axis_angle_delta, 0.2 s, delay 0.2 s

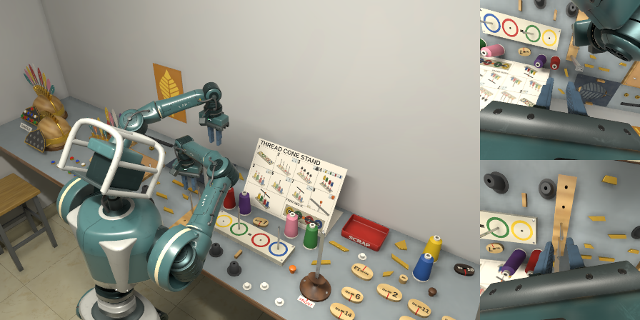R 448 124 181, 0 -1 -100, -35 94 -1, 25. L 552 60 375, 1 1 -100, 0 100 1, 25. Base. Camera -440 -798 1204, 65 49 -58, 59 -81 -2

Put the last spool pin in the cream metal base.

right position: 0.2 0.4 -0.7; rotation: 0.52 -0.84 0.11 0.4
left position: 0.0 -0.1 0.0
